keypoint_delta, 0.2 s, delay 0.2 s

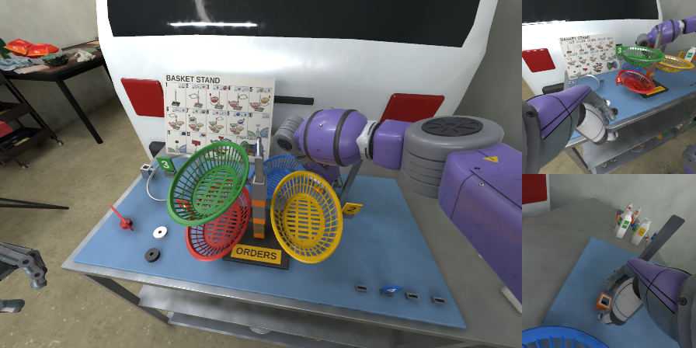R 191 456 433, 6 99 16, 94 0 -35, 42, tips 15 18 125, 24 75 125, 7 75 126, -10 40 66. L -354 330 91, 48 87 -12, -24 0 -97, 15, tips 15 -32 125, 24 -61 125, 7 -62 125, -10 -40 66. Base. Head -6 44. Camera 1277, 0 69 72, 100 0 0

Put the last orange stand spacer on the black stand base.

R500509501496501503505501500t500500500r500499500 L500500500501500504499500496t500500500i500500500m500501500r500500500 B500500500 E499500
